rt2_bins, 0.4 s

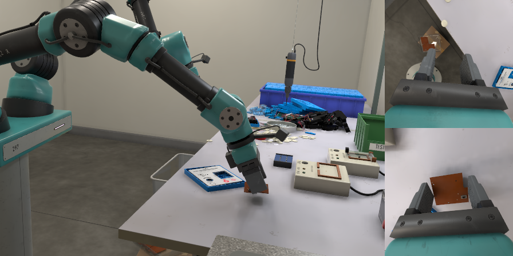R 859 -281 47, 46 -2 -89, -3 -100 0, 67. L 639 166 183, 36 24 -90, 55 -83 0, 48. Camera 787 -1187 384, -10 97 -23, 99 12 6

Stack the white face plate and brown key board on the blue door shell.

0 105 150 143 128 128 71 89 128 128 128 128 128 128 124
